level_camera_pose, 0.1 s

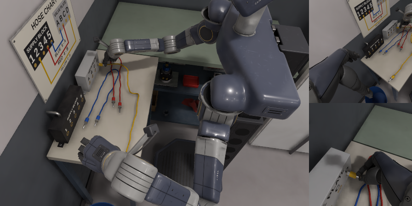R -238 852 934, -47 88 -8, 10 14 98, 0, tips 4 41 124, 17 48 125, 6 44 67, -10 42 60, -22 40 54. L -101 583 267, 1 96 28, 84 14 -52, 96, tips 15 12 123, 21 -106 124, 4 -106 125, -13 -107 122, -28 -104 102. Base. Camera 909, 4 79 61, 100 -5 0
R440713484453588492510514598000t500500500i500500500m500500500r500500500l500500500 L475646317501596528584514448096t500500500i500500500m500500500r500500500l500500500 B500500500

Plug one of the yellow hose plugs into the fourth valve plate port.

R437714483451587492508514599000t514532487i506473485l501501499 L474646317501596528584514448096
